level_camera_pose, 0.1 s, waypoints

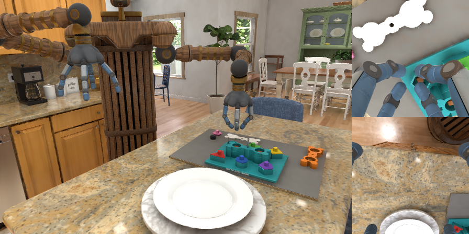R -351 190 968, 0 100 0, 98 0 20, 195, tips 0 -110 179, 109 0 179, 0 109 179, -109 0 179. L 293 420 1143, 1 100 -1, 97 -1 -26, 28, tips 0 24 179, 23 0 179, 1 -23 179, -23 0 179. Base. Camera 543, -1 31 95, 100 3 0
R412547492500600500598500520195t500500500i500500500m500500500r500500500 L573605536501600499597499474028t500500500i500500500m500500500r500500500 B500500500

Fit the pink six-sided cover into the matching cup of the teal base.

R412548492500600500598500520195 L566606552500600500598500481027i499500500
